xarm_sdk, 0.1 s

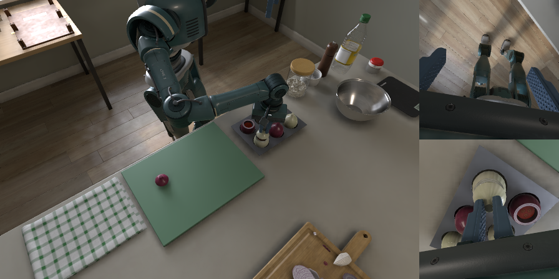R 508 -274 1010, 0 0 -100, -97 -22 0, 11. L 380 163 1230, 0 0 -100, 0 -100 0, 110. Base. Camera 556 -894 1748, -23 54 -81, 92 39 0
right.set_servo_cartesian([507.9, -273.8, 1009.6, 180.0, 0.0, -77.0])
right.set_gripper_position(88)
left.set_servo_cartesian([380.1, 163.2, 1230.4, -180.0, 0.0, 0.0])
left.set_gripper_position(850)
base.move(0.0, 0.0, 0.0)

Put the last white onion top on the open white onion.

right.set_servo_cartesian([508.8, -273.9, 993.3, 180.0, 0.0, -77.0])
right.set_gripper_position(72)
left.set_servo_cartesian([380.5, 163.1, 1230.2, -180.0, 0.0, 0.0])
base.move(0.1, 0.2, 0.0)
